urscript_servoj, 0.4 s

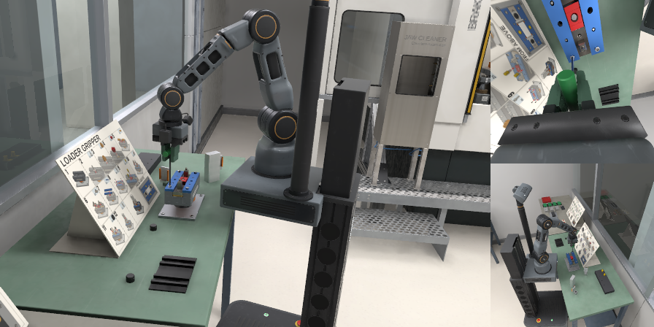R joints -39 10 124 0 46 124, 339 222 1061, 0 0 -100, -100 -9 0, 17. Torso joints 591. Base. Camera -262 1348 1516, 28 -89 -34, -94 -32 6
servoj([-0.6724, 0.1698, 2.1705, -0.0018, 0.8007, 2.1575])
rq_move(210)
set_torso([0.591])
set_base([0.000, 0.000, 0.0000])

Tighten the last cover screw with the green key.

servoj([-0.6773, 0.1533, 2.1741, -0.0005, 0.8160, 2.8767])
rq_move(255)
set_base([0.000, 0.000, 0.0001])
